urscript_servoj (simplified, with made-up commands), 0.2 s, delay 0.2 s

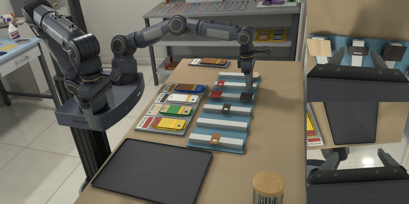R joints 8 1 -23 90 -17 78 -29, 340 -466 228, 0 0 -100, 1 -100 0, 110. L joints -5 73 0 25 -21 79 8, 711 165 41, 8 0 -100, 1 -100 0, 73. Torso joints 482. Base. Camera 866 -1118 712, -40 77 -50, 91 38 -14
right: servoj([0.1352, 0.0261, -0.4008, 1.5733, -0.2936, 1.3645, -0.5086])
right: rq_move(0)
left: servoj([-0.0880, 1.2801, 0.0038, 0.4383, -0.3627, 1.3768, 0.1423])
left: rq_move(85)
set_torso([0.482])
set_base([0.000, 0.000, 0.0000])

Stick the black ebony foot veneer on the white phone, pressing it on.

left: servoj([-0.0868, 1.2779, 0.0020, 0.4595, -0.3628, 1.3551, 0.1515])
set_base([0.000, 0.000, 0.0003])
